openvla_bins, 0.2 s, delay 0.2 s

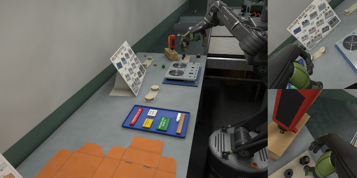R 459 -350 1902, 7 88 46, -16 -45 88, 42, tips 15 18 124, 23 75 125, 6 75 125, -10 40 66, -21 39 60. L 362 -262 1206, 8 88 47, 93 10 -35, 61, tips 14 -6 125, 19 -31 88, 4 -132 119, -9 -33 68, -19 -34 62. Base. Camera 690, -7 -88 -47

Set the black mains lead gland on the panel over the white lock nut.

129 138 134 128 128 128 111 128 128 128 128 128 128 128 128 128 128 128 128 128 128 128 128 128 128 128 128 128 162 128 128 128 128 128 128 128 128 128 128 128 128 128 128 128 128 128 128
